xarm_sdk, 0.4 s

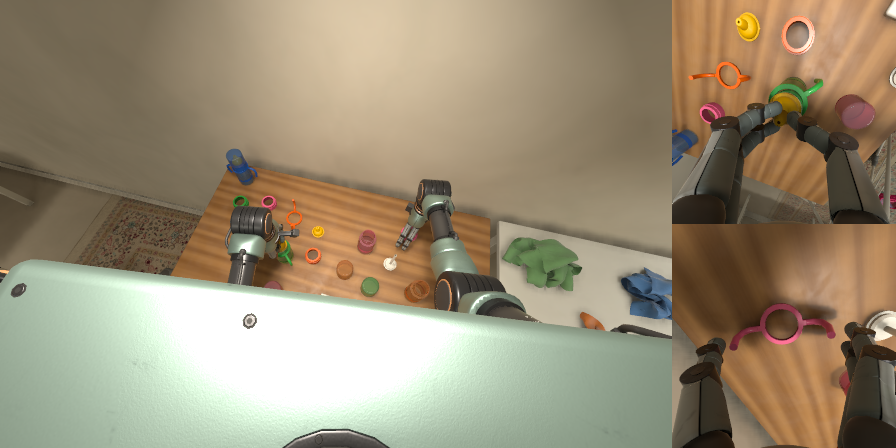R 509 -206 49, 0 0 -100, -91 42 0, 126, tips 0 -76 145, 12 74 147, -12 74 147. L 367 216 142, 17 1 -99, -98 -12 -17, 5, tips 0 11 145, 12 -10 146, -12 -11 147. Base. Camera 113 7 874, 42 5 -91, 12 -99 0
right.set_servo_cartesian([508.8, -206.2, 48.9, 179.8, 0.0, -114.7])
right.set_gripper_position(850)
right.move_thumb(0.0, -75.6, 145.3)
right.move_index(11.5, 73.8, 146.6)
right.move_middle(-11.5, 73.8, 146.8)
left.set_servo_cartesian([366.6, 215.5, 142.2, -170.1, -0.9, -83.4])
left.set_gripper_position(32)
left.move_thumb(0.0, 11.2, 145.2)
left.move_index(11.5, -10.1, 146.2)
left.move_middle(-11.5, -11.2, 146.6)
base.move(0.0, 0.0, 0.0)

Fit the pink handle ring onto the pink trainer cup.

right.set_servo_cartesian([509.3, -206.5, 37.8, 179.9, 0.0, -114.7])
right.move_thumb(0.0, -75.5, 145.3)
right.move_index(11.5, 73.4, 146.5)
right.move_middle(-11.5, 73.8, 146.9)
left.set_servo_cartesian([365.6, 215.2, 140.0, -170.4, -0.9, -83.4])
left.set_gripper_position(0)
left.move_thumb(0.0, 5.9, 143.3)
left.move_index(11.5, -5.4, 144.8)
left.move_middle(-11.5, -6.1, 144.6)
base.move(0.0, 0.1, 0.0)
